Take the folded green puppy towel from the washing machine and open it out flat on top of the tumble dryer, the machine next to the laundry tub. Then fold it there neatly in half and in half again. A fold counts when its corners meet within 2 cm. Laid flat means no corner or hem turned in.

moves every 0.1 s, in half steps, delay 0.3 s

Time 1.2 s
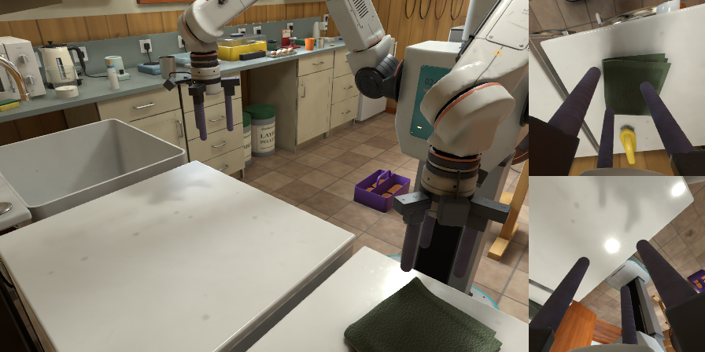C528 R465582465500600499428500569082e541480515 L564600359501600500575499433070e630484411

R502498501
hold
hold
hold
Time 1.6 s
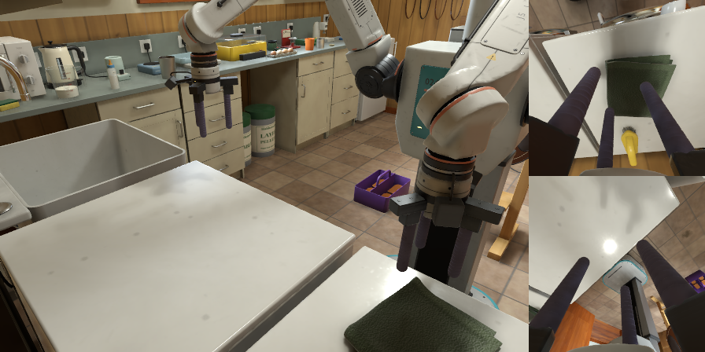C528 R464584472500600500428500569082e541480521 L563601360500600500575500434070e629484412

hold
R504494500 L504498500
R504494500 L506498501
hold
R504496500
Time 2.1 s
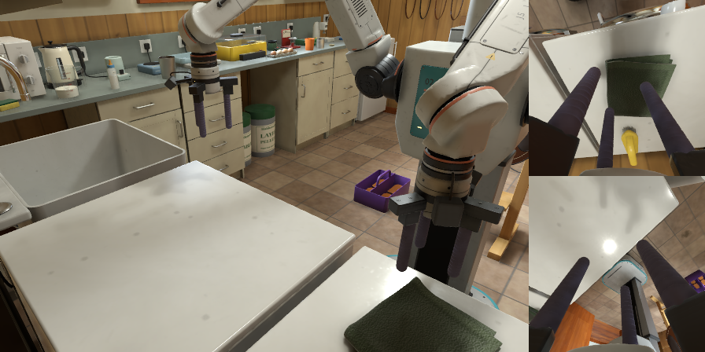C528 R464583472500600500428500569082e541480521 L563601360500600500575500434070e629484412

hold
L503500499500500500494
L503512499
L504528500500500500484
L506554501
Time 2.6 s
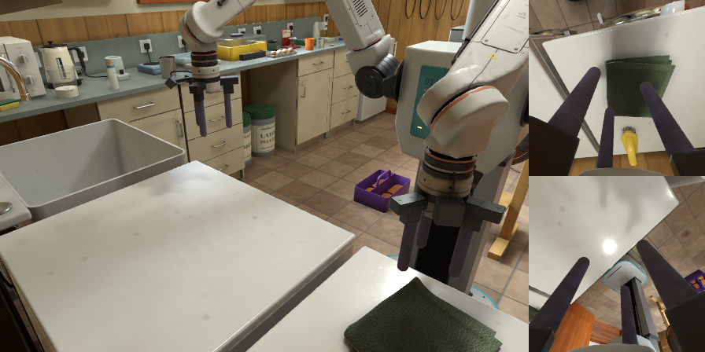C528 R464583472500600500428500569082e541480521 L564601360500600500575500434070e629484412

L508576501499502502500
L506572501
L504552500
L502530501
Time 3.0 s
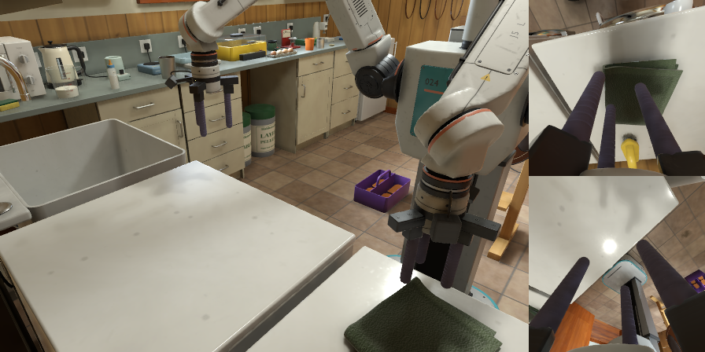C528 R464583472500600500428500569082e541480521 L564610360501600500575500434054e627486410

L502516501
L502508501
hold
hold
